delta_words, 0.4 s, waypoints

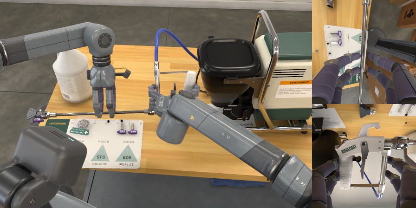R 43 813 792, 4 43 90, -100 3 3, 115, tips 22 -68 177, 22 66 176, -22 69 176, -22 -76 176. L -198 865 761, -2 94 -34, 3 -34 -94, 19, tips 22 20 175, 22 -19 176, -22 -19 176, -22 20 176. Camera 1090, -2 74 67, 100 2 0

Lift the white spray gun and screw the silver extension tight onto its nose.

R left 1 up 5 near 7 tipaway 5 tipleft 2 close 15t501531499i500447494m500445495r500564495 L left 1 down 1 near 1 tipnear 8 close 12t500494500i500507500m500500500r500494500
